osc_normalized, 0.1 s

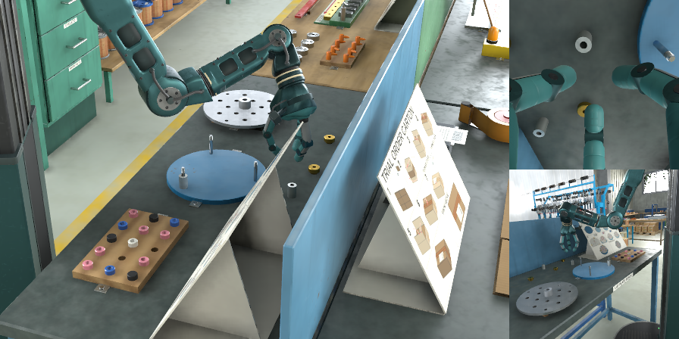R 490 53 109, 0 0 -100, -47 88 0, 36, tips 0 -27 153, 23 13 153, -23 13 153. Base. Camera 269 -1448 940, 8 86 -50, 100 -8 1

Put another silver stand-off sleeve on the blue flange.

[0.002, -0.021, -0.074, 0.003, 0.000, -0.016, 0.51, 0.000, 0.000, 0.000, 0.000, 0.000, 0.000, 0.000, 0.000, 0.000, 0.000, 0.000, 0.000]
